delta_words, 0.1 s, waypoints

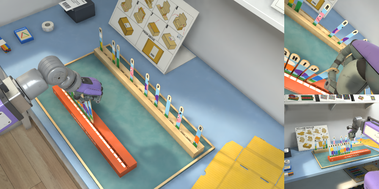R -141 931 742, -3 100 -6, 86 6 51, 0, tips 17 41 103, 20 51 102, 7 33 70, -8 29 64, -17 31 57. Base. Camera 1101, 3 77 64, 100 -4 0

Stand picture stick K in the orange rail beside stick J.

R right 2 down 6 near 1 open 1t502515489i503487489m500500501r500500499l501500501 B500500499
